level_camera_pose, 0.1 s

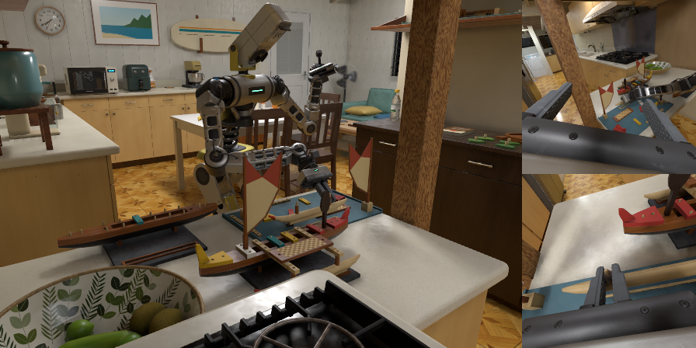R 227 441 1160, 46 57 -68, -83 0 -55, 11. L 282 65 1700, 0 7 -100, -92 38 3, 110. Base. Camera 1276, 0 29 96, 100 0 0
R557610540546557432417500445011 L571516675500507400408538503110 B500500500

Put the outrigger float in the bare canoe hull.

R550603537546557432417500445000
